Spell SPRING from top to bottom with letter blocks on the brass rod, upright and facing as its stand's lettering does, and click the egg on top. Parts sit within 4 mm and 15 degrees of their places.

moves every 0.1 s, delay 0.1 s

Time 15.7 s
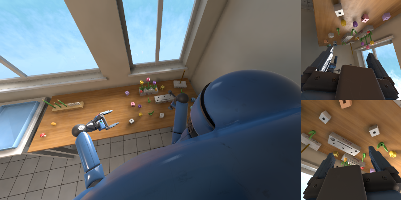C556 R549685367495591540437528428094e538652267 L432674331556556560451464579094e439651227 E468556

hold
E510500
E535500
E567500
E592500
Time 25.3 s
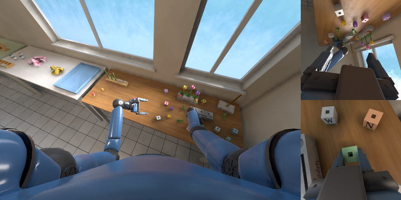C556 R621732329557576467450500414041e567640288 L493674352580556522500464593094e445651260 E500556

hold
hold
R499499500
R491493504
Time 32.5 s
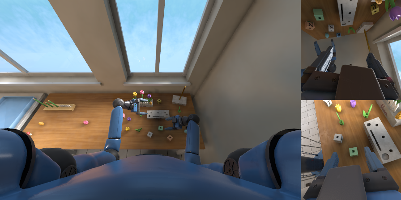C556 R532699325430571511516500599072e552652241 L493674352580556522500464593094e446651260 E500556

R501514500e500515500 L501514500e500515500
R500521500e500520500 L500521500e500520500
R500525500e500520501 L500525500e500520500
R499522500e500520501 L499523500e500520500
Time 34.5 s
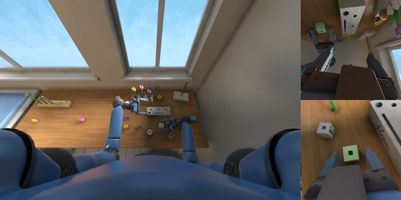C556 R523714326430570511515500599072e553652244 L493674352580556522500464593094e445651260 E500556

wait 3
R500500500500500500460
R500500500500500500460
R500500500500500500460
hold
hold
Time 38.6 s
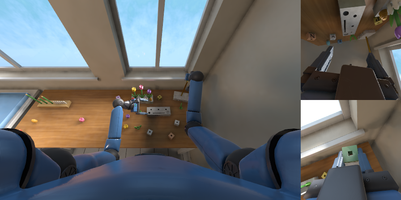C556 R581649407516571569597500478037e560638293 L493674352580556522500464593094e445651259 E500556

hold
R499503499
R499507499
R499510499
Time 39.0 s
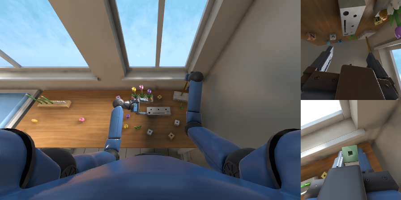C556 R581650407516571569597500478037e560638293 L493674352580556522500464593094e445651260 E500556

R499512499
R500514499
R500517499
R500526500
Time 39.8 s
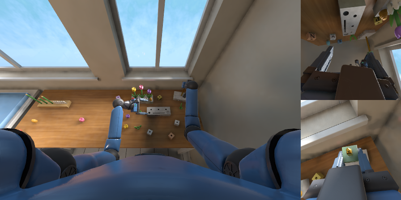C556 R581672407516571569598500478037e559641288 L493674352580556522500464593094e445651260 E500556

R500540499500500500500
R500541499
R499541500
R500541500
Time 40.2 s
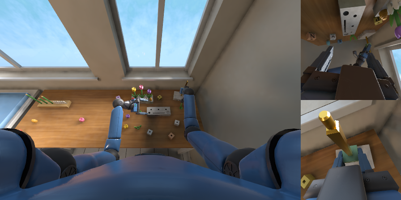C556 R581691407516571569597500478037e559641287 L493674352580556522500464593094e445651260 E500556

R500538500
R500528499
R500516499
R500506499
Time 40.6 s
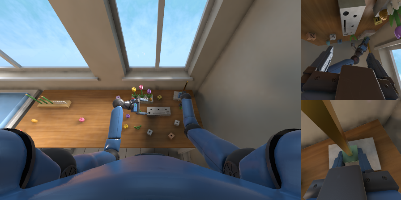C556 R581706407516571569598500478037e560639291 L493674352580556522500464593094e445651259 E500556

hold
hold
R500500500500500500535 L500500500500500500478
hold
hold
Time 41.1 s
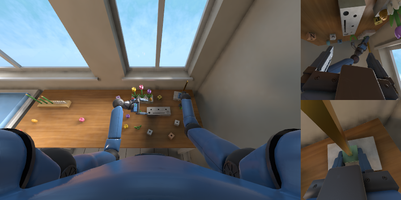C556 R581707407516571569597500478037e560639291 L493674352580556522500464593094e445651260 E500556

hold
hold
hold
R499498498 L502500498502502500500
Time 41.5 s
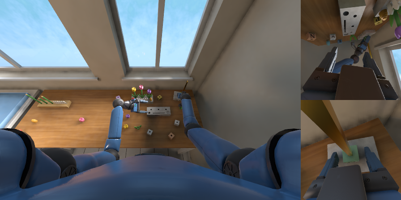C556 R581707407516571569597500478072e560639291 L493674352580556522500464593072e445651260 E500556

R497492488 L509504492509511502500
R495485477 L516508486517520505500
R494479466501503500500 L518509483521524505500
R493475458502506500500 L517509483521526504500
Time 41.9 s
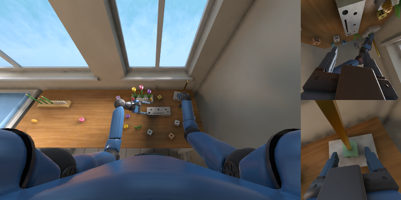C556 R580703401516571569597500478072e559643284 L497676348581556517516452586072e446651259 E500556

R492474453502509499500 L516509484522526503500
R492473451503512499500 L515508486522526502500
R493473450503513499500 L515508486522526501500
R493474449503514498500 L514507487522526500500
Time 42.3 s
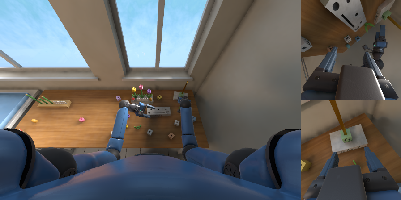C556 R576692381525569568594500465072e554650262 L504680342582557503547429552072e447651261 E500556

R493474448503514498500 L514508486522526500500
R494474448504514498500 L513507487522526499500
R494474448504515498500 L513507487522526498500
R493474448503515498500 L513507488522526497500
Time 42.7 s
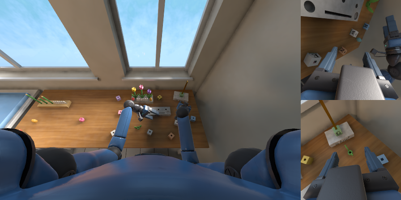C556 R573680358541564565585500447072e553652241 L511684336581558490558419504072e448650263 E500556

R493473448502515497500 L513507488521526496500
R494474449502514497500 L512507487521526495500
R494476452502512498500 L512507488521526494500
R495478456502510498500 L513507488521527493500
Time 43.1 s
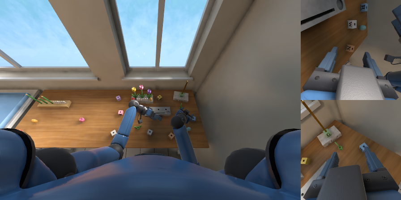C556 R570668335556560557571500429072e559650226 L516687330578558477545422455072e450649266 E500556

R496482464501508498500 L513507487521527493500
R497487474501506499500 L513507487520526492500
R498493487 L512508488519526491500
R499498497500501499500 L512508488519526490500
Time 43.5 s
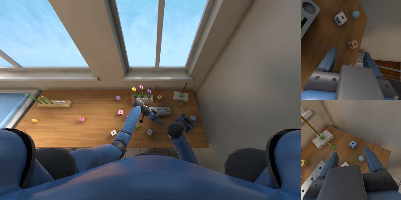C556 R567660319564558551562501422072e566647221 L522691324573559464510439421072e453648270 E500556

R500500500 L513508487519526489500
L514508487519526489500
L515508486518526488500
L515508485517526487500
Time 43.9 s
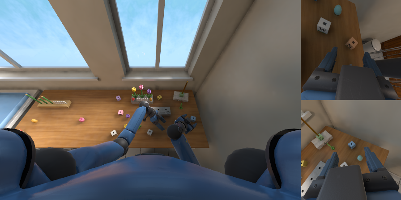C556 R567660317565557550561500421072e567647220 L528695318566560454468467411072e457647274 E500556

L515509485516525487500
L515509486514523488500
L509505492509513493500
L502501498503504498500
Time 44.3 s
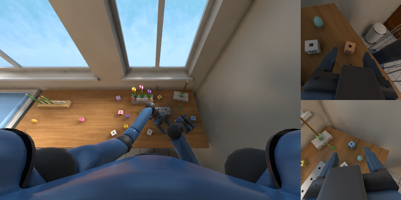C556 R567660318565557550561500421072e567647221 L535699312557560444432497427072e463644277 E500556

L500500500
hold
L501501499
L505509495
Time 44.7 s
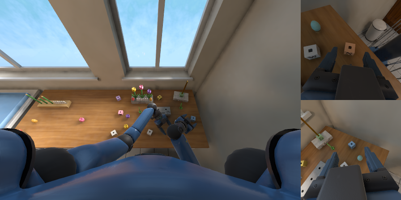C556 R567660318565557550561500421072e567647221 L536699311556560443429500429072e463644278 E500556

L510518490
L513524487
L514526487
L513523488
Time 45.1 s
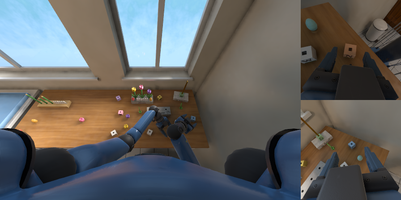C556 R567660318565557550561500421072e567647221 L540706307556560443429500429072e465644278 E500556

L509517492
L504509496
hold
L500500500
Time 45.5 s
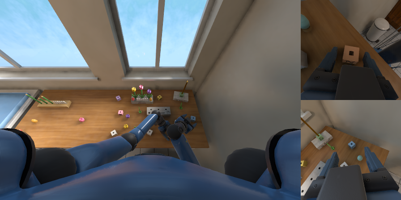C556 R567660318565557550561500421072e567647220 L544714303556560443429499429072e469642279 E500556

hold
L500499500500500500460
L501499500500500500460
L500500500500500500460
L500500500
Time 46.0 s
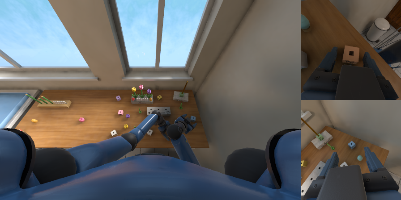C556 R567660318565557550561500421072e567647221 L544714303556560444429500429072e469642279 E500556

L500500500500500500460
hold
hold
hold
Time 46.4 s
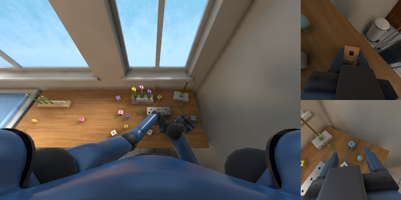C556 R567660318565557550561500421072e567647220 L544714304556560444429500429038e469642279 E500556

L500497500
L499485501
L498471505500498500500
L495460514500492500500
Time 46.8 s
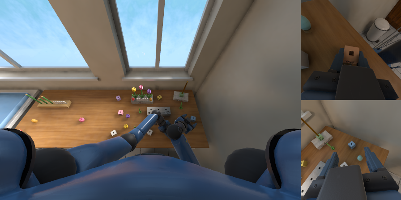C556 R567660317565557550561500421072e567647220 L544711304556560444430500429037e468643278 E500556

L492454523500485500500
L489452532500479499500
L487454539499476499500
L486457542499474499500
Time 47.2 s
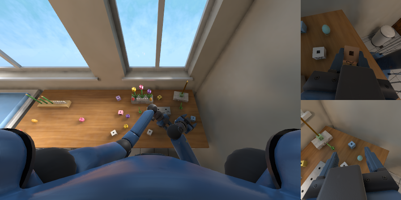C556 R567660318565557550561500421072e567647221 L541695312565561454442500418037e460647271 E500556

L486459542500473500500
L486461541500473500500
L486462540500473500500
L486463538500474500500
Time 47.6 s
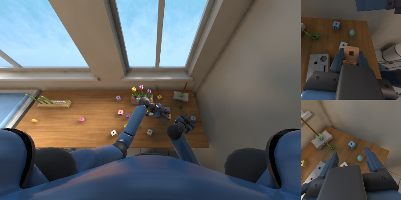C556 R567660317565557550561500421072e567647220 L534673332579560487484500401037e455649268 E500556

L486464537500474500500
L485464538501473500500
L485465538501473500500
L485465536500474500500
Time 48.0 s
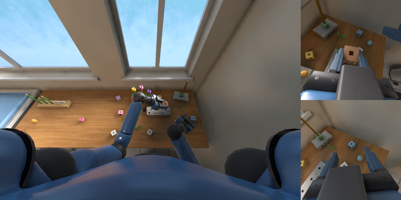C556 R567660318565557550561500421072e567647221 L528657349577561520525500403037e454649268 E500556

L484465536500474500500
L483465536500473500500
L483465536500473500500
L483464536501473500500
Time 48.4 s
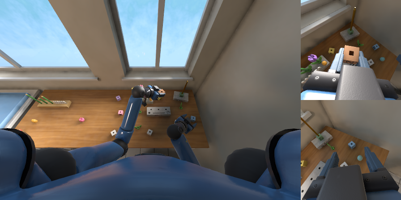C556 R567660318565557550561500421072e567647221 L521641366563561549561500421037e457647274 E500556

L482463536501473500500
L481462536500474500500
L480462537500474500500
L480460538500473500500
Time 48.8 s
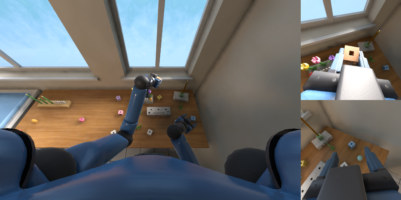C556 R567660318565557550561500421072e567647221 L512625382539560570588500452037e464641286 E500556

L479458538500473500500
L480459537500476501500
L482463534500479501500
L485469528500483500500
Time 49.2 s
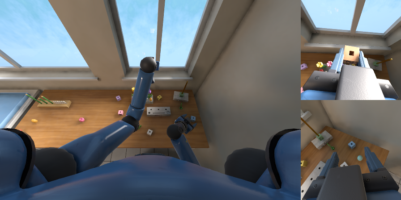C556 R567660317565557550561500421072e567647220 L503607399508560579599500489037e473627302 E500556

L489477520500488500500
L494487510
L498496503
hold
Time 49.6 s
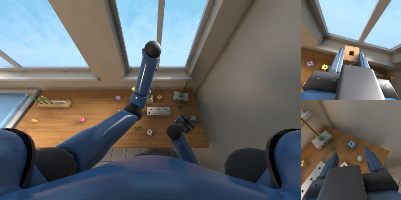C556 R567660317565557550561500421072e567647220 L499596408493560579600500508037e477617310 E500556

hold
hold
hold
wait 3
B501497495
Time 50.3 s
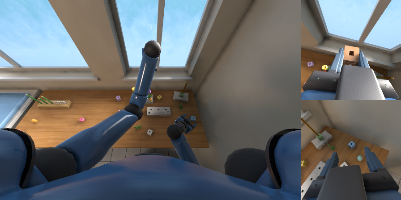C556 R567660317565557550561500421072e567647220 L499597409494560580600500508037e477617310 E500556

B505490483
L502500500 B509480466
L506501502500499501500 B512471451
L509501503 B514464441
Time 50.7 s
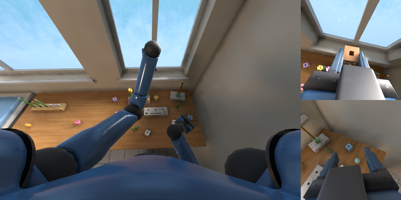C556 R568659318565557550561500421072e569647221 L499596409494560580600499508037e479617311 E500556

B514462438
B513465441
B511471449
B508479462
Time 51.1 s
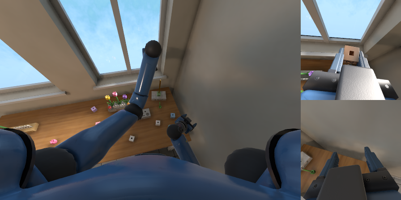C556 R567660317564558550561500421072e565647219 L498597408492560579600501509037e475616309 E500556

B504489480
L494499498
hold
hold
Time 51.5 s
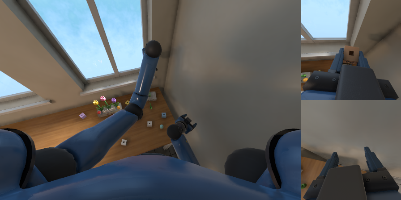C556 R567660318564558550561500421072e565647220 L498596409492560580600501509037e475617310 E500556

hold
hold
hold
R501500500
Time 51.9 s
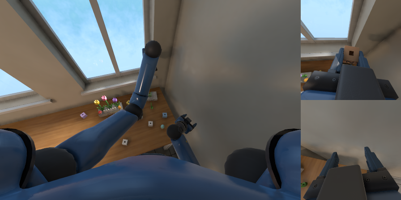C556 R568660318565557550561500421072e567647220 L499597409493560580600500509037e478617310 E500556

hold
hold
hold
R500501500 L500501500
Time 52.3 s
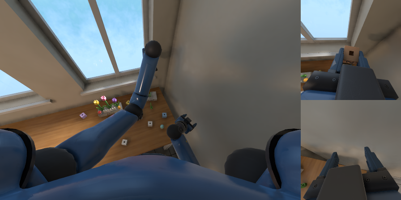C556 R567660318565557550561500421072e567647221 L499597409493560580600500509037e477617310 E500556

R501506500e500506500 L501505500e500506500
R501512500e500513500 L501511500e500512500
R500517500e500518500 L500517500e500518500
R499521500e500519499 L500521500e500521499
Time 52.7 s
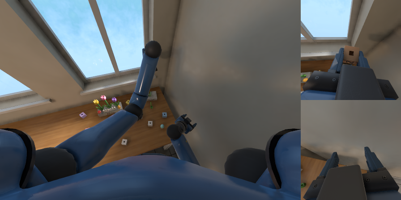C556 R567660318565557550561500421072e566647221 L499597409493560580600500509037e477617310 E500556

R499524500e501520499 L499525500e499523498
R500523500e501520499 L500523500e499522498
R501521499e500520499 L500520499e500521500
R501519499e500520500 L500519499e500520500
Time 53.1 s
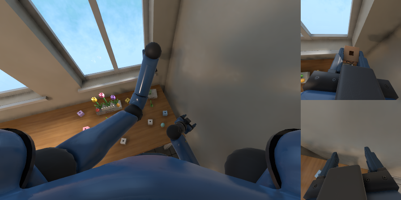C556 R567661318565557550561500421072e567648220 L499598409493560580600500509037e477619310 E500556

R500519500e500520500 L500520500e500520500
R499520500e500520500 L500520500e500520500
R499520500e500520500 L500520500e500520500
R500519500e500520500 L500519500e500520500
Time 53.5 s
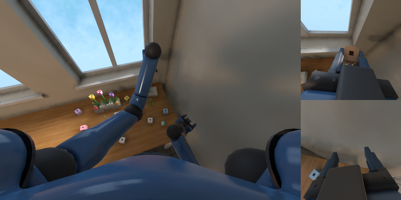C556 R567662318565557550561500421072e567647220 L499598409493560580600500509037e477618310 E500556

R500519500e500520500 L500519499e500520500
R500518500e500520500 L500518499e500519500
R500518500e500519500 L500518500e500519500
R500518499e500519500 L500518500e500519500
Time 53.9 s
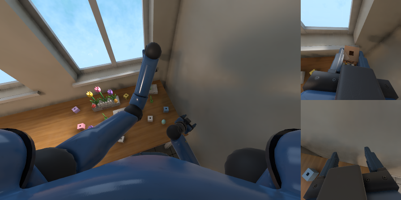C556 R567661318565557550561500421072e567647220 L499598408493560580600500509037e477618310 E500556

R500519499e500520500 L500519500e500519500
R500518500e500520500 L500518500e501519501
R500514500e499520501 L500514500e501517502
R500508500e499515502 L500508499e501511502
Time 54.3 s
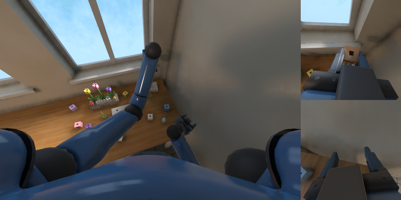C556 R567661317565557550561500421072e567648220 L499598409493560580600500509037e477619310 E500556

hold
hold
hold
hold
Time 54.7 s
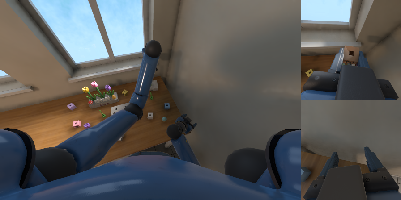C556 R567659318565557550561500421072e567647221 L499596408493560580600500509037e477616310 E500556

hold
L499507500
L498515500
L497518500
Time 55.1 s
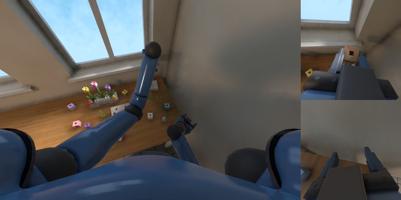C556 R567659318565557550561500421072e567647221 L499599408493560580600500509037e477617310 E500556

L497518499
L498516500
L499514500
L500509500
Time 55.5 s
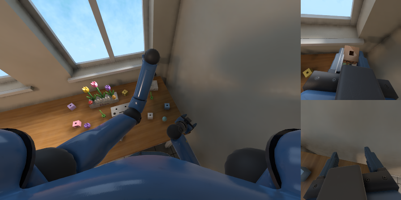C556 R567659318565557550561500421072e567647221 L498606408493560580600500509037e475622307 E500556

L500506499
L500508499
L500511500
L500513500
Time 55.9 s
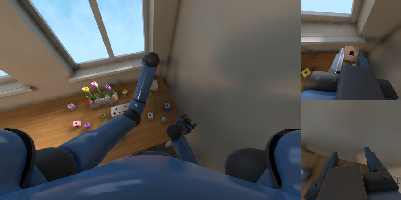C556 R567660318565557550561500421072e567647221 L498610408493560580600500509037e474624305 E500556

L500517500
L500528500
L500537500
L500542500
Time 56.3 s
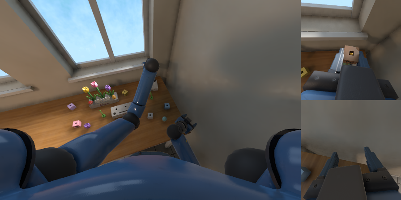C556 R567659318565557550561500421072e567647221 L498621408493560579600500509037e473627302 E500556

L500542500
L500542500
L500542500
L500542500
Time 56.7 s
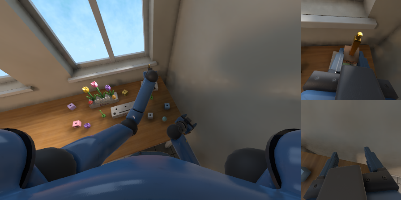C556 R567659318565557550561500421072e567647221 L498640408493560580600500509037e470633296 E500556

L500541500
L500530500
L499518500
L500507500
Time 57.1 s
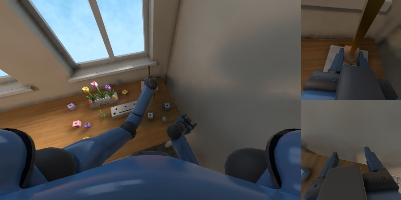C556 R567660318565557550561500421072e567647221 L498655408493560580600500509037e468636292 E500556

L500501500
L500501500499500500500
hold
L500501500499500500535
hold
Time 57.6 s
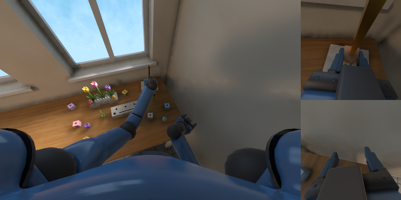C556 R567660318565557550561500421072e567647221 L498656408493560580600500509037e467637292 E500556

hold
hold
R500500500
hold
